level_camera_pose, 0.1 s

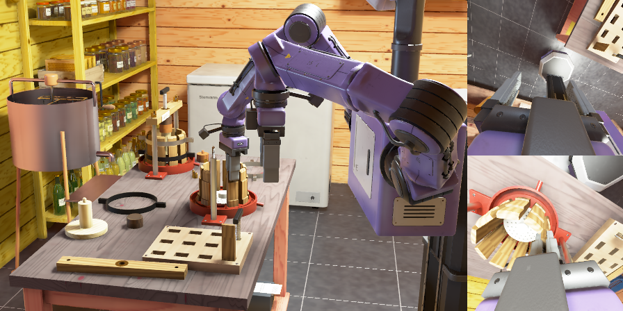R -1 591 1785, 0 100 0, 42 0 -91, 10. L 69 371 1169, 0 100 0, -1 0 100, 94. Base. Camera 712, 0 28 96, 100 0 0
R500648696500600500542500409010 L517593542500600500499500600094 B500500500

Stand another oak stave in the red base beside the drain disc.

R500649696499600500542500409000
